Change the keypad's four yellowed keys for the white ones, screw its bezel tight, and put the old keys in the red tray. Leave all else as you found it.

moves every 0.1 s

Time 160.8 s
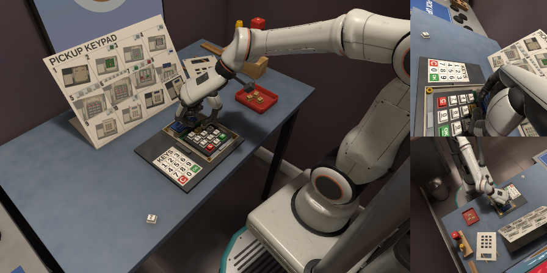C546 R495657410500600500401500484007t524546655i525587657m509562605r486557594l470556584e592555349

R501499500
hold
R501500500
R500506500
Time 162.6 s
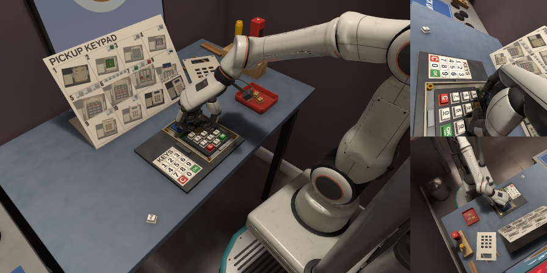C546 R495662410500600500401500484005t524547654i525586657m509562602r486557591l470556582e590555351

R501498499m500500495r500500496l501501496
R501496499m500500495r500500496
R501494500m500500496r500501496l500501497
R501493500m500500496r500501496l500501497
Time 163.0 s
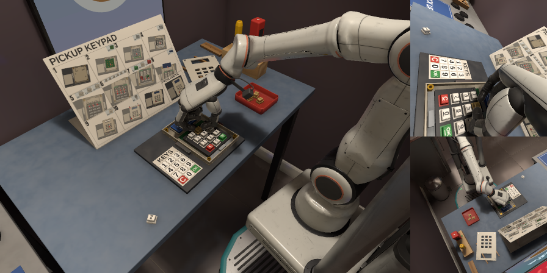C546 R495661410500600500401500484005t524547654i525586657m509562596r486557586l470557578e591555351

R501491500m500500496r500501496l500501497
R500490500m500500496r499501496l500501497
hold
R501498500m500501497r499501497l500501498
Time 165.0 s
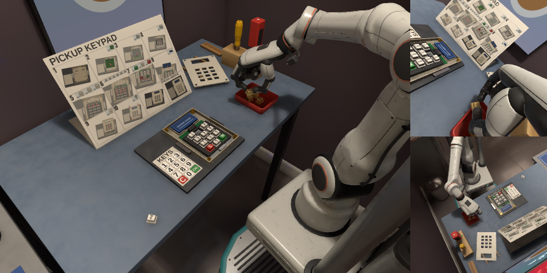C546 R542652451498600499409499541006t524547654i525586657m509564589r486560580l469559573e589556345

R539509532501511498500
R528512523501507498500
R518513515501504498500
R509509507501502498500
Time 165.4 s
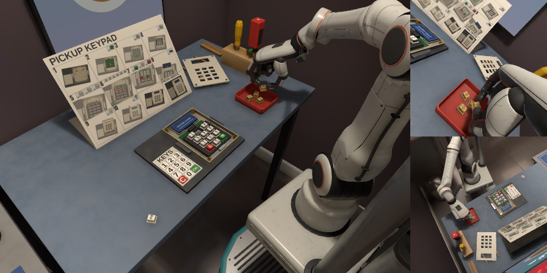C546 R555656461499600499414500552006t524547654i525586657m509564589r486560580l469559573e588555353

hold
hold
hold
hold
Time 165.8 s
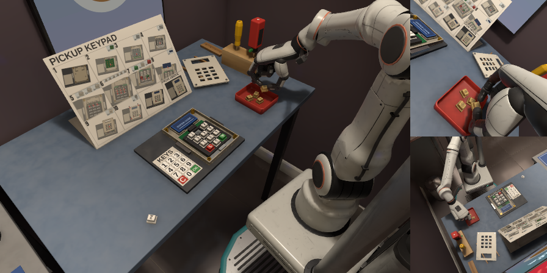C546 R556657462500600500415500552006t524547654i525586657m509564589r486560580l469559573e588555353

hold
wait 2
R499500500
hold
R500499500
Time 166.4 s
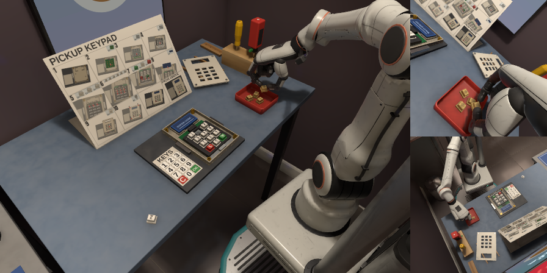C546 R555657462500600500415500552006t524547654i525586657m509564589r486560580l469559573e588555353

hold
R501506500
R501517499
R501521498
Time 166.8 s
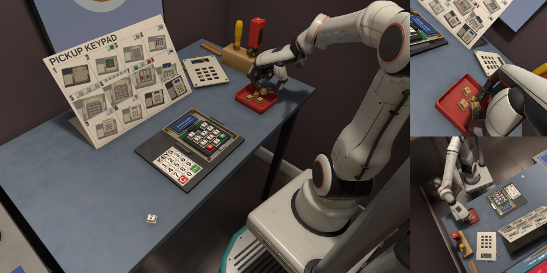C546 R556662462500600500415501552006t524547654i525586657m509564589r486560580l469559573e588555355

R501516499
R500508500t500502499i500498499
Rt500501500i500499500
Rt500499500i500501500
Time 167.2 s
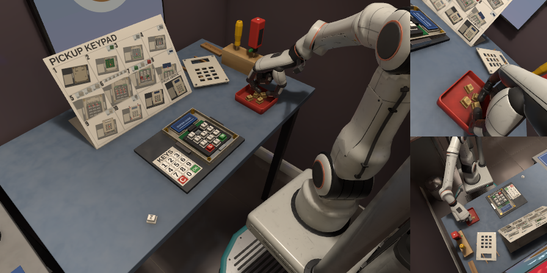C546 R555665462500600500415500552006t524547654i525586657m509564589r486560580l469559573e588555357

Rt500498500i500502500
Rt500497500i500503500
Rt500498500m500499506r500500504l501498503
Rm500499508r500498505l500498504
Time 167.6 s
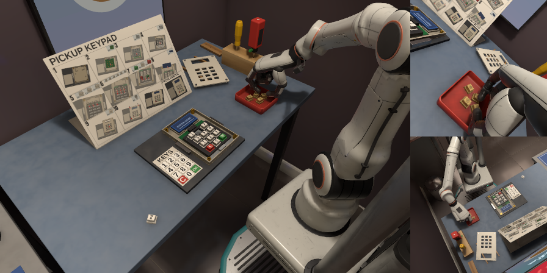C546 R555665462500600500415500552010t524545654i525588657m509563592r486560582l469558574e588555357

Rm500499508r500496506l501497508
Rm499500509r500498508l500499505
Rm499500508
Rm500499507r500501505l500500502
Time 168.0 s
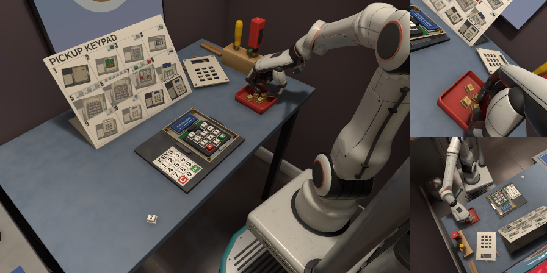C546 R555665462500600500415500552010t524544654i525589657m508562603r486557590l469557580e588555357

Rm500500503r500500503l501500502
Rm500500502r500500503l501500502
R501495500l501500502
R500487500
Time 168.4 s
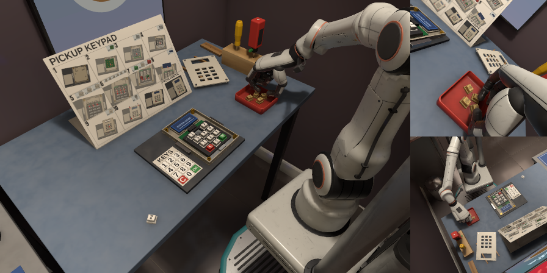C546 R556664462500600500415500552010t524544654i525589657m509562605r486557594l470556583e588555356

R494482499l500499502
R482482499
R468485494500499500500
R457489484500497501500
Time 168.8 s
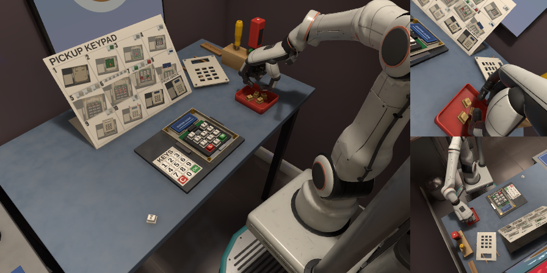C546 R546657460500600500414500551010t524544654i525589657m509562605r486557594l469555585e588555353

R452491473501497501500l501500500
R451493466501497501500
R453494461500496502500
R456495458500495502500
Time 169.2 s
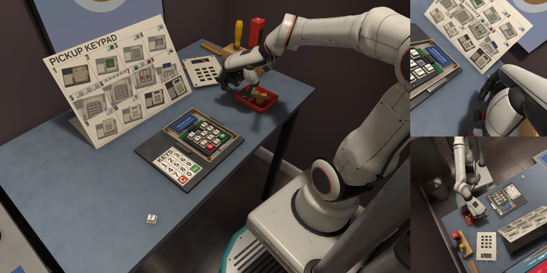C546 R525654445500600501412500547010t524544654i525589657m509562605r486557594l470555585e591556344

R458496457500495502500
R459497456500495503500
R460497454500495503500
R461497452500495502500
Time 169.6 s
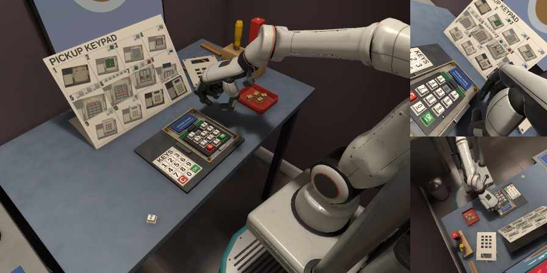C546 R507653425499600502409498540010t524544654i525589657m509562605r486557594l470555585e599558338

R463498452500494502500
R464499451499494503500
R464499450499494503500
R466498449499494503500
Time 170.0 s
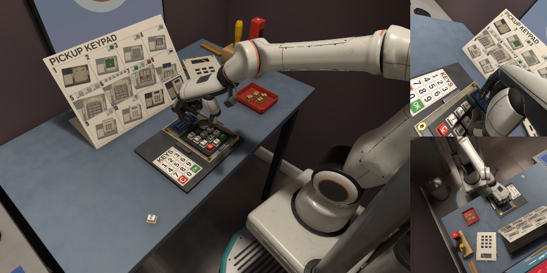C546 R492652404497600503405496532010t524544654i525589657m509562605r486557594l470555585e607559339

R467499448499495503500
R468499447499495502500
R469500447499494502500
R471500446499494502500
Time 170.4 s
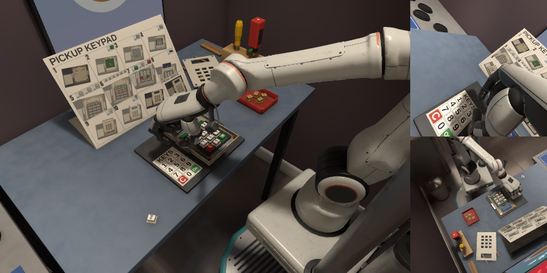C546 R478652382495600503403494525010t524544654i525589657m509562605r486557594l470555585e609558346

R473501444499495502500
R475502443499496502500
R478503443498496502500
R482504443498496502500
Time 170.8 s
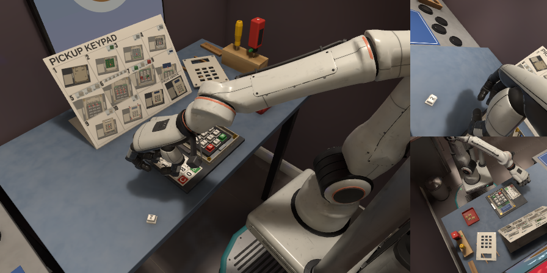C546 R468653357493600503402493520010t524544654i525589657m509562605r486557594l470555585e604557353

R489505447499496502500
R497505453499497502500
R503506465498498501500
R506508479
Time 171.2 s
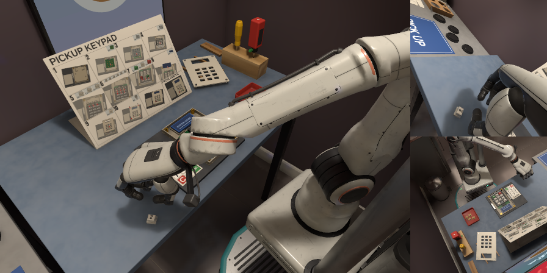C546 R466655339492600503402491516010t524544654i525589657m509562605r486557594l470555585e600556356

R505508490
hold
R502501500
hold
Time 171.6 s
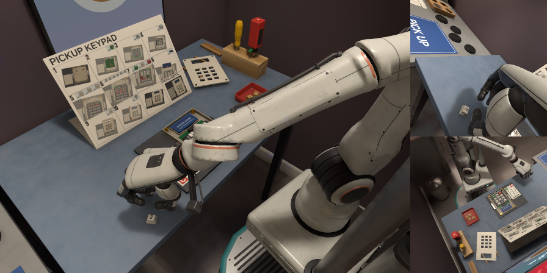C546 R467657338492600501402491516010t524544654i525589657m509562605r486557594l470555585e600556357

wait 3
R501499501
hold
R501499501
hold
hold
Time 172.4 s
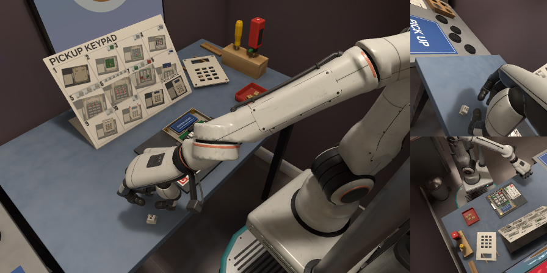C546 R468657338492600501402492516010t524544654i525589657m509562605r486557594l470555585e600556357

R500505498500499500500
R500511495
R500514493
R500513494
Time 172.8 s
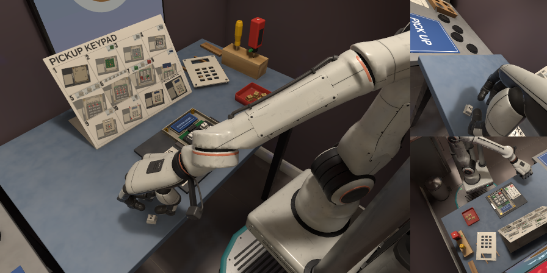C546 R467661336492600501401492515010t524544654i525589657m509562605r486557594l470555585e597556356

R500512497
R501512499
R501510500
R500506501
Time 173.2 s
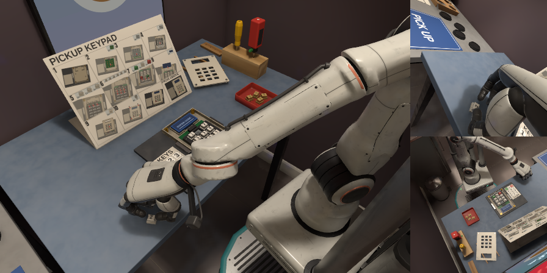C546 R467666335492600501401492515010t524544654i525589657m509562605r486557594l470555585e594555356

R501505501
R501505501
hold
hold
